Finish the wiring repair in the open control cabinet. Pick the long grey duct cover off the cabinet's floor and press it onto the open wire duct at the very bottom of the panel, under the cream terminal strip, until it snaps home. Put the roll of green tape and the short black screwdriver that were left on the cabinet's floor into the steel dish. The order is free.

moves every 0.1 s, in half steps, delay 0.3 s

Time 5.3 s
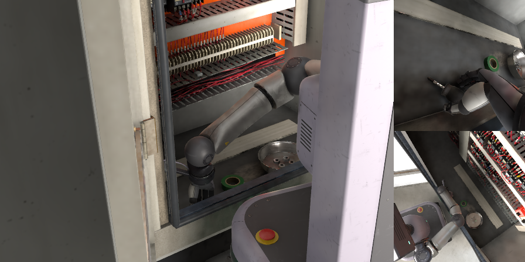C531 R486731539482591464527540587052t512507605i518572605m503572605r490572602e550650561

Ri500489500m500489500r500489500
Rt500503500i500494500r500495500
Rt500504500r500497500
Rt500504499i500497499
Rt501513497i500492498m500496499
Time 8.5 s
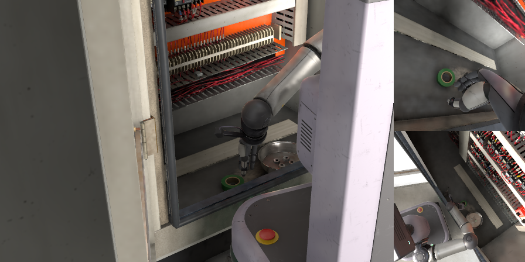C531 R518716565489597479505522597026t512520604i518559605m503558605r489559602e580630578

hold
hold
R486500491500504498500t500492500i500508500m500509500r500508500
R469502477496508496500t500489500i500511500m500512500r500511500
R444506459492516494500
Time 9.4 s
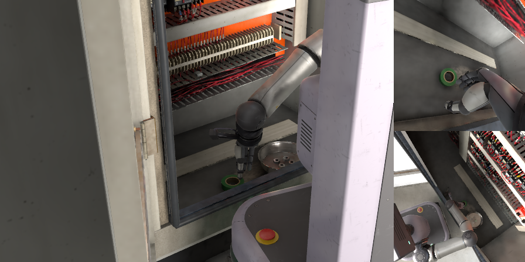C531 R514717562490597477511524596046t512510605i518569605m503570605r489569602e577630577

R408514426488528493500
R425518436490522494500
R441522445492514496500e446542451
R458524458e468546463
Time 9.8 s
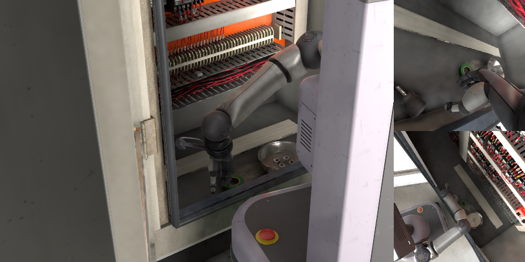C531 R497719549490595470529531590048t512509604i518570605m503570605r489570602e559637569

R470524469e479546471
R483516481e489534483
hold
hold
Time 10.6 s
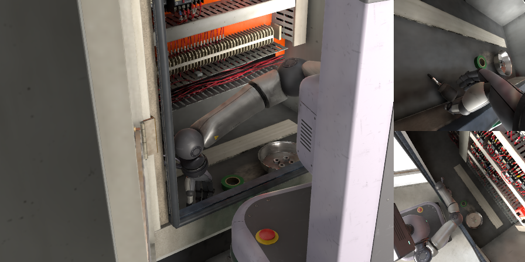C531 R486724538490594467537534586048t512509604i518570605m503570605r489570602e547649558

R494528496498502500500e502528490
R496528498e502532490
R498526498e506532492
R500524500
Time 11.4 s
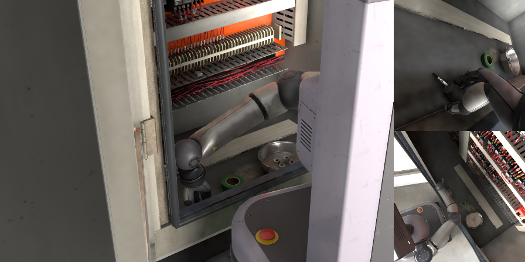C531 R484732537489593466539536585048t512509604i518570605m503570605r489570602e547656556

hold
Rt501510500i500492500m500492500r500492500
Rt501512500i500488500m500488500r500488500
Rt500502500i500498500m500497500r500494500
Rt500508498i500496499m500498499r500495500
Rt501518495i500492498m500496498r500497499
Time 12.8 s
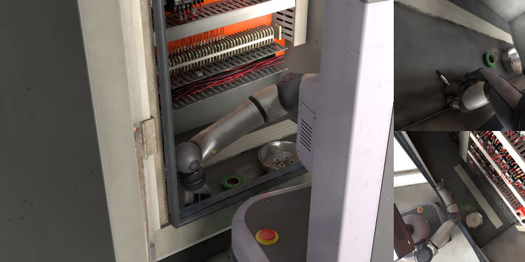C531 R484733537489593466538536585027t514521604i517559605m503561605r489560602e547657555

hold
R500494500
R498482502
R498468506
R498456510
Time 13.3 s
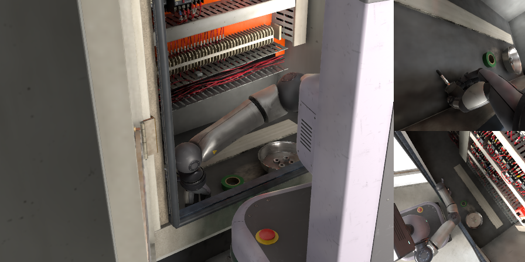C531 R484733537489593466538536585027t514521604i517559605m504561605r489560602e547657555

R503446512
R507440516
R509442518
R509452518
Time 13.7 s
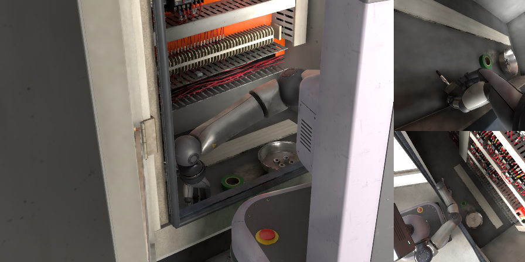C531 R484728538489593466538536585027t514521604i517559605m504561605r489560602e547655556

R507466512
hold
hold
hold
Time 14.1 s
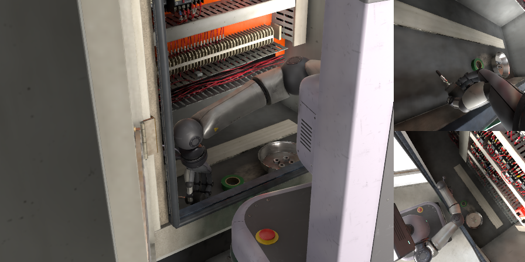C531 R486719541489593466538536585027t514521604i517559605m504561605r489560602e549649560

hold
R515498511502494500500
R533498524504490500500t500525491
R562496545510480500500
R583494558512474499500
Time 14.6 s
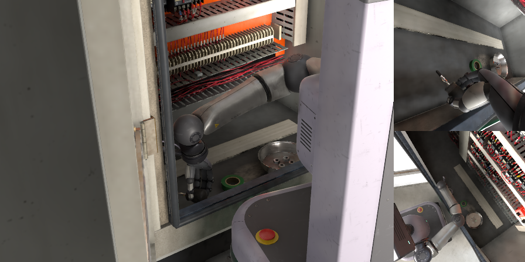C531 R486718542489593466538536585027t514521604i517559605m504561605r489560602e550648561

R600492571516468499500e593470562
R608492577516466499500e601466557
R606494575518466499500
R599494569516468499500
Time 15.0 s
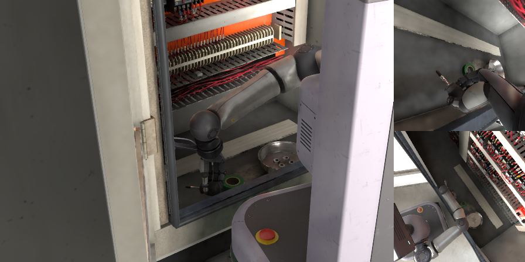C531 R497717549493595470528531591027t513521604i517559605m504561605r489560602e557645567

R579496554512474499500
R558496539508480498500
R533496522
hold
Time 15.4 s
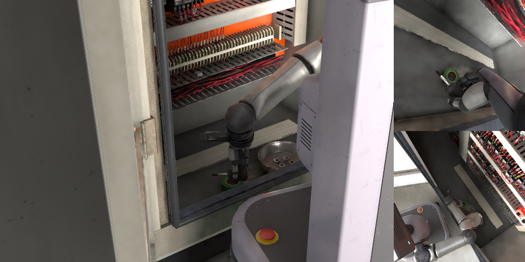C531 R514716562497598479509521597027t513521604i517559605m504561605r489560602e575639576

hold
hold
Rt499525491i500486496
hold
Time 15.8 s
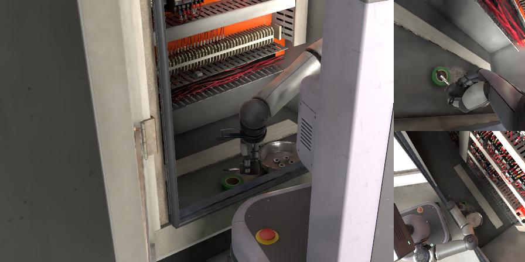C531 R520716566500598481503519598027t513521604i517559605m504561605r489560602e582635578

Re482468495
Re461432486
Re447408477
Re438404465
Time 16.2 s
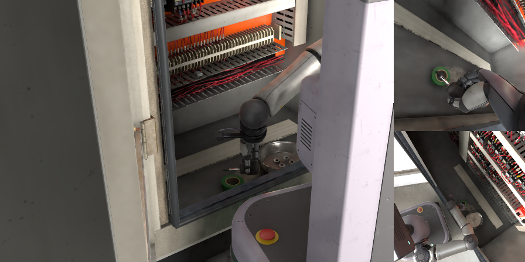C531 R520716566500598481503519598027t513521604i518559605m504562605r489561602e582635578

R500498500e432404453
Re427408441
Re425416432
Re424426422
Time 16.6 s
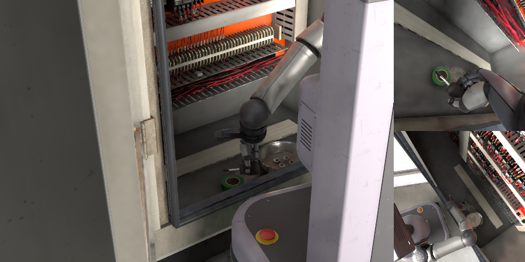C531 R520716566500598481503519598027t513521604i518559605m504562605r489561602e575623575

R500498502e434442427
R500498502502500500500e458466450
hold
hold
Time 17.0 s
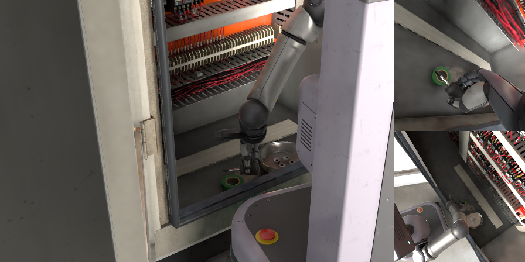C531 R520716566500598481503519598027t512521604i518559605m504562605r489561602e562608564

hold
R516498509502496500500e519500515
R535498522504490500500e537502528
R562498543510480500500e554494533
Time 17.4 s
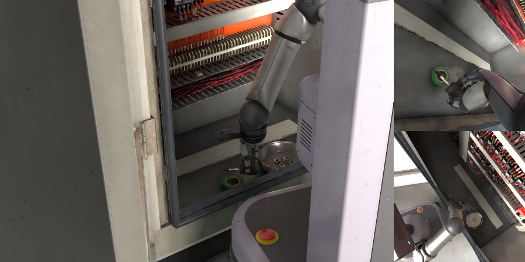C531 R520716567500598482503518598027t512521604i518559605m504562605r489561602e557604558

R581498560514472499500
R600498573516468499500
R608498577516466499500
R608498573516466499500
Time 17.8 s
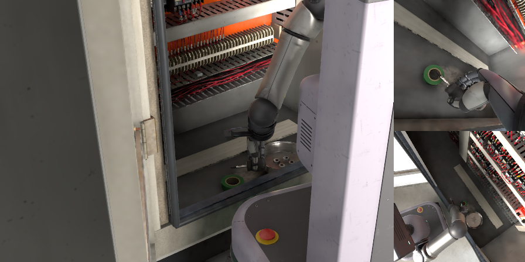C531 R527716571501599485496515599027t512521604i518559605m504562605r489561602e562604562

R599500567516468499500
R581500552514474499500
R558500539510480500500
R533498520
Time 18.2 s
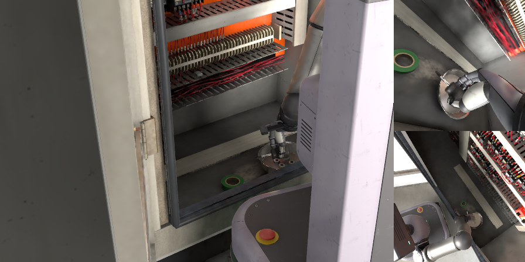C531 R545716585503600495476505597027t512521604i518559605m504562605r489561602e575602567

Rt501526491m500492498r501496500
hold
hold
Rr501494499
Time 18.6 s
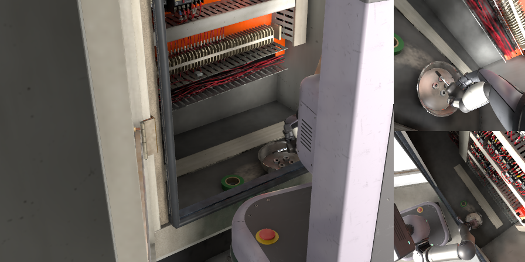C531 R554716591503600501466500594027t512521604i518559605m504562605r489561602e587602571

hold
R498498500
R498496502
hold
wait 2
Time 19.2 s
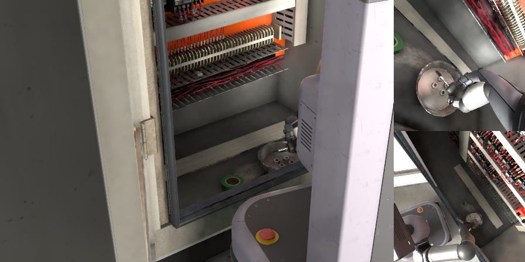C531 R555716591503600501466500594027t513521604i518559605m503562605r490561603e587602571

R500512498
R500526498
R500538498
R500540498
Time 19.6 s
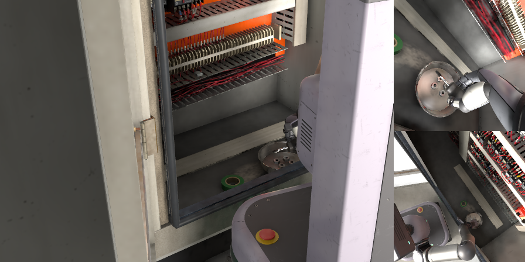C531 R554716592503600501466500594027t513521604i518559605m503562605r490561603e587602570

R500536498
R500534498
R500530498
R500528500
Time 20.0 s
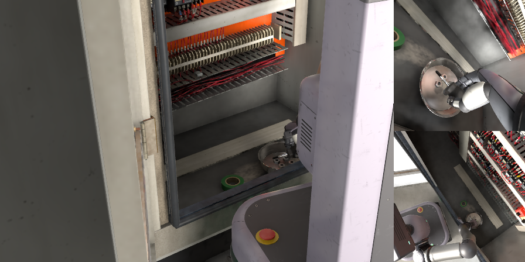C531 R554722591503600501466500594027t513521604i518559605m503562605r490561603e586607573

R500518500
Rt502526491
hold
hold
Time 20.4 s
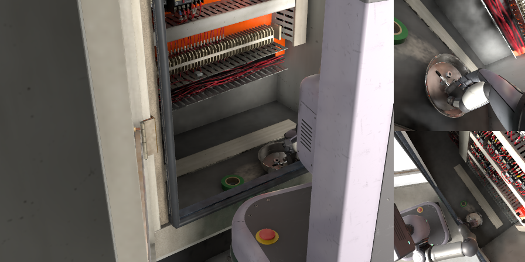C531 R554728591503600501466500594027t513521604i518559605m503562605r490561603e586613575

Rt501520494i499489497m500494498r500496499
Rt500507498i500496499m500498499r500499500
Rt500499500i500501500m500501500r500501500
Rt499498500i500502500m500502500r500503500
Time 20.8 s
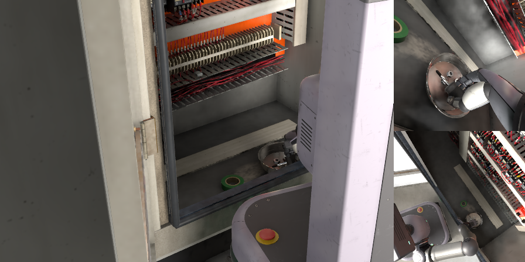C531 R554728591503600501466500594027t513521604i518559605m503561605r490560603e585614575

Rt499498500i500503500m500504500r500504500
Rt500497500i500504500m500504500r500505500
Rt500493500i500506500m500505500r500506500
Ri500504500m500502500r500504500
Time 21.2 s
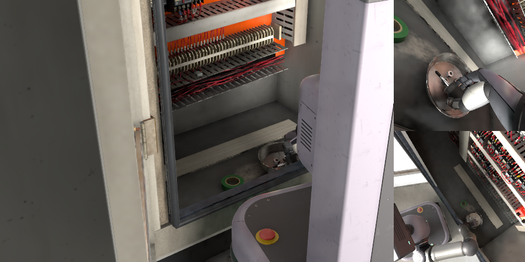C531 R554728591503600501466500594032t513518604i518561605m503563605r489562603e585614576

hold
Rr500500499
hold
hold
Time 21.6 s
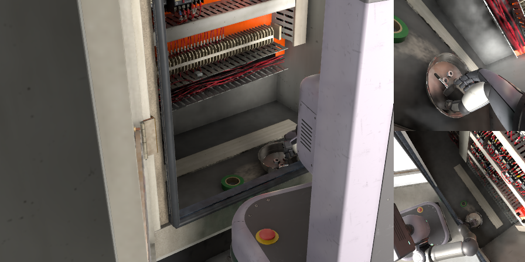C531 R554728591503600501466500594043t513512604i518567605m503568605r489568603e585614575

R500496500
R500482500
R500466500
R500456500e513460487
R500456500
R500470498
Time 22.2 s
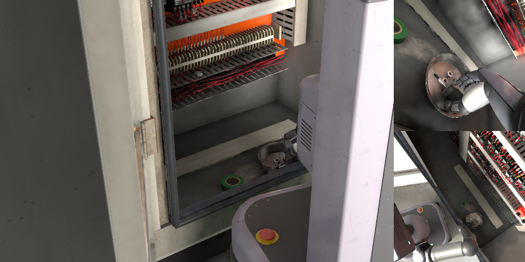C531 R554727591503600501466500594044t513511604i518567605m503568605r489568602e585613575

hold
hold
R498498500
hold
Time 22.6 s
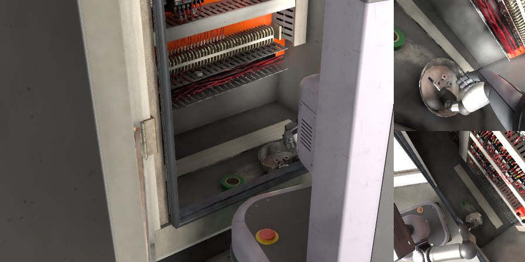C531 R555720591503600501466500594044t513511604i518567605m503568605r489568602e587607573

R496498500t500496500i500505500m500504500r500504500
R488496495504500504500t500487500i500513500m500513500r500513500
R473492489508504510500t500483500i500517500m500517500r500517500
R447488479515506517500i500512500
R422486470519510521500i500506500
R400484461519512521500
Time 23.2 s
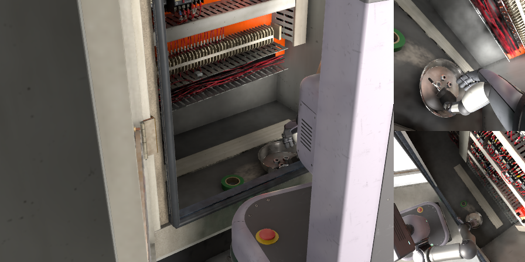C531 R554720591503600502466500594054t513506604i518573605m503573605r489573602e587606573

R386484457515516515500
R376486456504516508500
R374488458494516500500e417516474
R382492460484516491500e427510471
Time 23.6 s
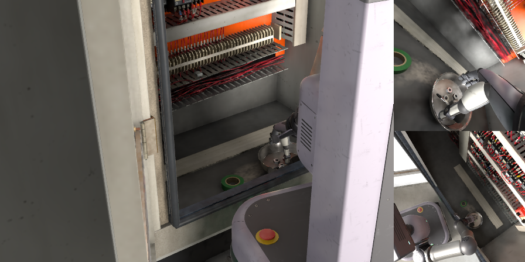C531 R542718587493599511471487595080t513493604i518586605m503585605r489586602e582610573

R394494465477514485500e439510473
R419496472479510485500
R443498481483506489500
R469498489490502494500
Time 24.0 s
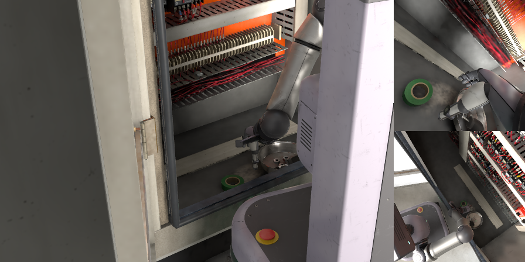C531 R521716580492599511481487597080t513493604i518586605m503585605r489586602e567613569

hold
hold
hold
hold
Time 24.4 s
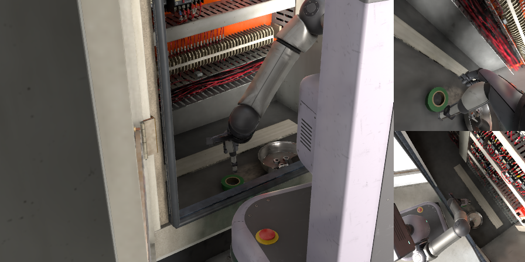C531 R510716576500600501485499599080t513493604i518586605m503585605r489586602e560615566

hold
hold
R502500500
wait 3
R502516500
R502534500
R502556500
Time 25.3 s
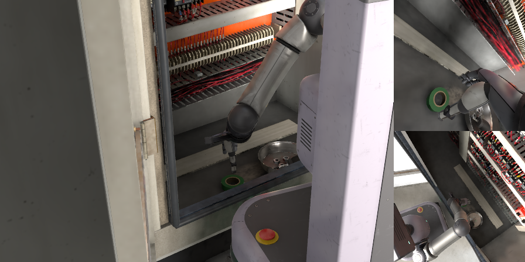C531 R510716576500600500485500599080t513493604i518586605m503585605r489586602e560615566

R502564500
R502564500e492558508
R502556498e501562512
R502546500e509554514
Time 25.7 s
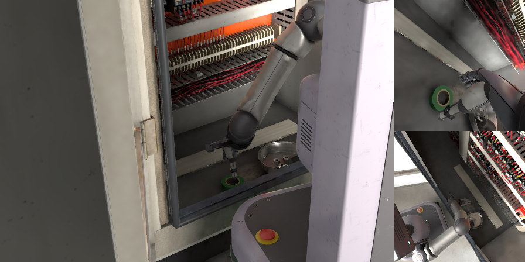C531 R510722576500600500485500599080t513493604i518586605m503585605r489586602e559618567

R502538500
R500524500
hold
hold
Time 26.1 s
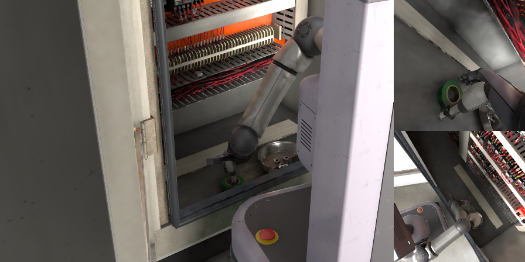C531 R510732576500600500485500599080t513493604i518586605m503585605r489586602e558628568

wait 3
Rt500509500i500491500m500491500r500491500
Rt500513500i500488500m500487500r500487500
Rt500511500i500489500r500489500
Rt500504500i500499500m500498500
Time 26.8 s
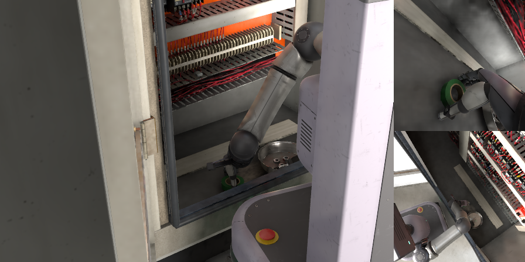C531 R510734576500600500485500599079t513494604i518585605m503585605r489585602e558632569

Rt500513500i500494500m501496500r500495500
Rt501524498i499488500m501492500
Rt501528496i499484499m500490499r500498500
Rm500489499
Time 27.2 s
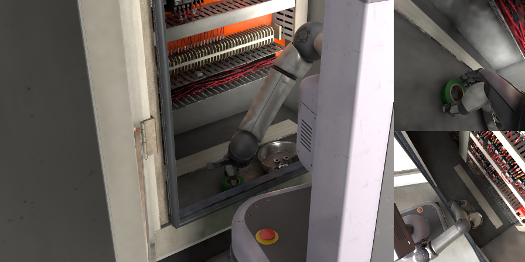C531 R510734576500600500485500599058t513504605i518574606m503575605r489573602e558632569

Rt501528494i500483498m500488498r500495500
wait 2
Rt501525496i499487499m501490499
Rt500519498i499491499m501493499r501498500
Rt500514499i499494500m501495500
R500498500t499510500i499496500m500496500r501499500
Rt499507500i500497500
R500490500t499509500i500496500m500495500r500499500
R500476500t500515499i500493500m500494499
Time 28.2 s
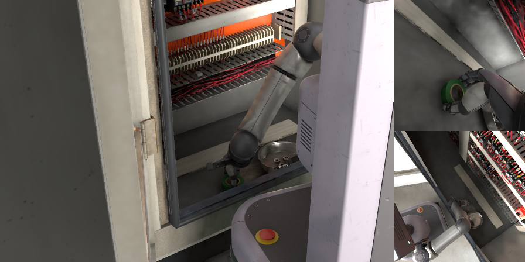C531 R510734576500600500485500599054t513506605i518573605m503574605r489569602e558632569

R502454502t501525497i499488500m500491499r500498500
R502430502500502500500t501528496i499486499m501490499r500497500
R517414513500506500500
R535412528500512500500t501525496
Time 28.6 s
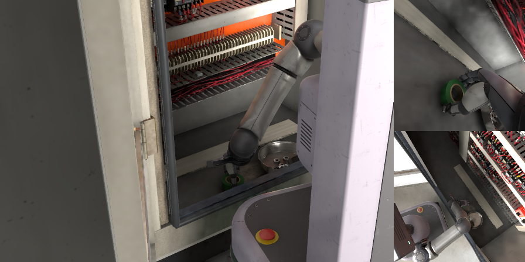C531 R510732576500600500485500599054t513506605i518572605m503573605r489569602e559630569

R562432547500520500500t501524497i499488499
R581460560500526500500t501523497m500491499
R593486570500528500500t500521497i499489499
R596498573500530498500t500520498i499490500m500492499
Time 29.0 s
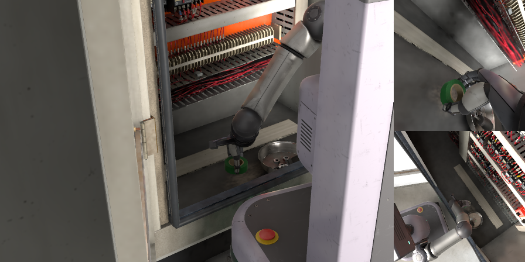C531 R514718579500600500489500599053t513506605i518572606m503573605r489569602e563620569

R593502570500528498500
R585502566500528500500t500519498i500491499
R573502555500522500500t500521497i500489499
R554500541500518500500t501524497i500488499m501491499
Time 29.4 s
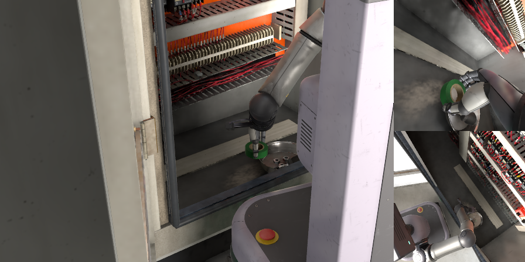C531 R529715590500600500506500600054t513506605i518572606m503573605r489569602e575614573

R533500526t500522497i499489499
R517498513502506498500t500519498i499491500m501492499
Rt500517499i499492500
Rt500516499i499493500m500493499r501498500
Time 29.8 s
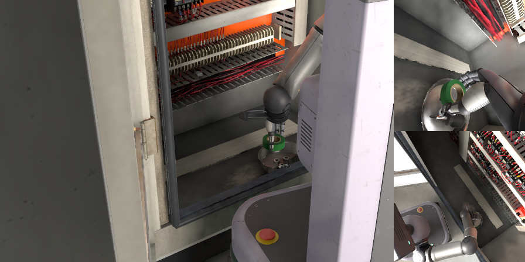C531 R541716599500600499518501598054t513506605i518572605m503573605r489569602e584613575

R500498500500500500500i499492500
Rt500521498i499490500m500492499
Rt500523497i500489499
R500508498t500525497i500488499m501491499
R500520498t501526496i499487499r500497499
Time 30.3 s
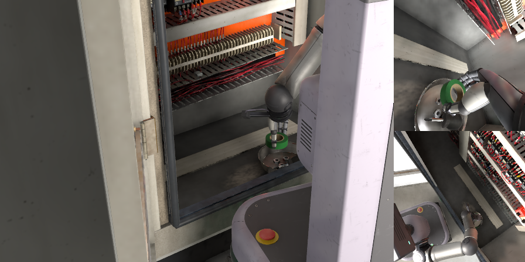C531 R543716600500600500520500598054t513506605i518572606m503573605r489569602e585613575

R502534498t501524497i499488499e498530510
R502540498t500522497i499489499
R502540500t500521498i499490500m501492499r501498500
R500536498t500520498i499491500
